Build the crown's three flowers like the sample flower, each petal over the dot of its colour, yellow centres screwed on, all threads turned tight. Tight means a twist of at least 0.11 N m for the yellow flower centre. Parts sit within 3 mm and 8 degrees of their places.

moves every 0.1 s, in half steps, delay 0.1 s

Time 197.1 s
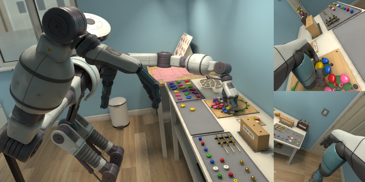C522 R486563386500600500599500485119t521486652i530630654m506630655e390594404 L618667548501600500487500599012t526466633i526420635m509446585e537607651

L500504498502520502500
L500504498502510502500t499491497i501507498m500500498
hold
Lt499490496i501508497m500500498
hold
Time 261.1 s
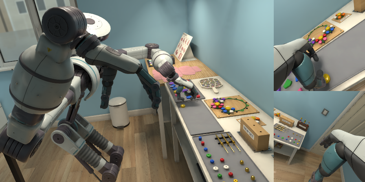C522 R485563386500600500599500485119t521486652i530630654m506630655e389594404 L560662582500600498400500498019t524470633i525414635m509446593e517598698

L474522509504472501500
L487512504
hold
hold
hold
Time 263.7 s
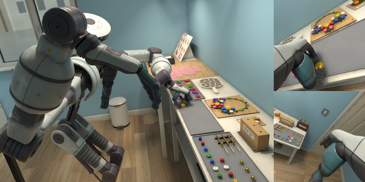C522 R486563386500600500599500485119t521486652i530630654m506630655e390594404 L555670584499600500404499474012t524466633i526420635m509446586e521605692

L566460499502448500500e535482446
L584464498502434500500t501495498i501506498m500500497e546460425
L598474499502424500500t501493498i501507498m500500497e552424413
L604484500502418498500e550410404
L606492501502416498500t501492497i501508497m500499497e544410394
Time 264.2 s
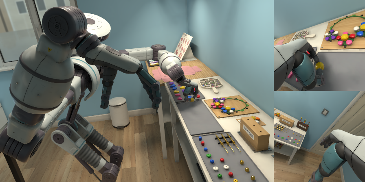C522 R486563386500600500599500485119t521486652i530630654m506630655e390594404 L572662584499600499427498432012t524466634i526421635m509445583e530595677

L606496501502416498500e537410387
L606498501504416499500e531420376
L604500502504418499500e524438370
L598498501502424498500m500500498e516470381
L587502501500434498500e513514396
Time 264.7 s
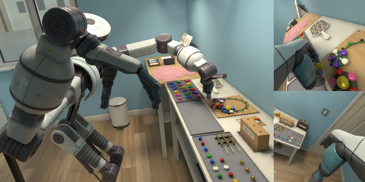C522 R486563386500600500599500485119t521486652i530630654m506630655e390594404 L599661584499600500494500400013t524466634i526421636m509444580e539575647

L565514501500450498500e507540422
L544524503500464498500e503542444
L524516503500482498500
hold
hold
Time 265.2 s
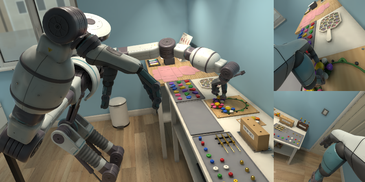C522 R486563386500600500599500485119t521486652i530630654m506630655e390594404 L615664584499600499536500407013t524466634i526421636m509444578e541582627

L498500502502500498500
hold
hold
hold
hold
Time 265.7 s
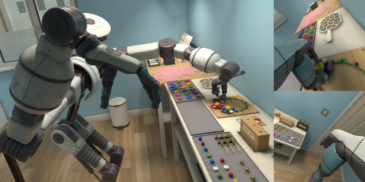C522 R486563386500600500599500485119t521486652i530630654m506630655e390594404 L615664584499600500536501407013t524466634i526421636m509444578e541582627

L500500500
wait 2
L498502500
L498504502498500500500
L498506502
hold
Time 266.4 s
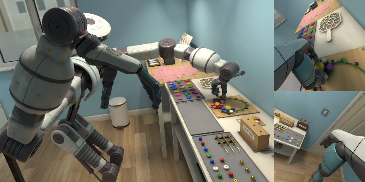C522 R486563386500600500599500485119t521486652i530630654m506630655e390594404 L615665585500600500536500407013t524466634i526421636m509444578e541582628

L500504500
hold
hold
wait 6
L500502500
L500506500
